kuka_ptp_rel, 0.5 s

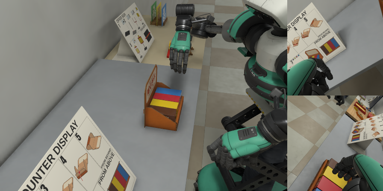R joints 64 63 -31 133 101 -83 -6, 368 -128 201, -3 1 -100, 34 94 0, 59, tips 15 9 124, 21 84 126, 4 84 126, -13 84 122, -27 87 109. L joints 85 122 -65 138 102 -54 4, 363 366 171, 1 0 -100, -97 26 -1, 29, tips 16 -16 107, 16 -77 107, 6 -44 74, -10 -41 66, -21 -39 60. Torso joints 189. Base. Camera 626 794 683, -8 -83 -55, -99 10 -1

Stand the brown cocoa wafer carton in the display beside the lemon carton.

END
